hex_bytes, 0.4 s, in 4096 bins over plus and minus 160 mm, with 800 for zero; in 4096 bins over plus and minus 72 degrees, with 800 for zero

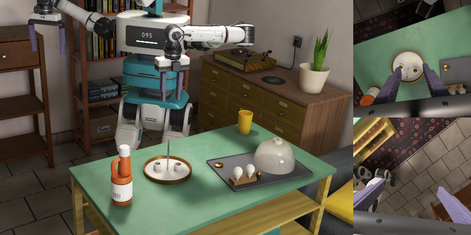R -554 540 1846, 0 100 0, -97 0 23, 128. L 8 624 1552, 0 100 1, 92 0 40, 53. Base. Camera 914, 2 42 91, 100 -5 0

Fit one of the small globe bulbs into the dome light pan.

800800800800800800000487A91A017FE7FE689965800800800
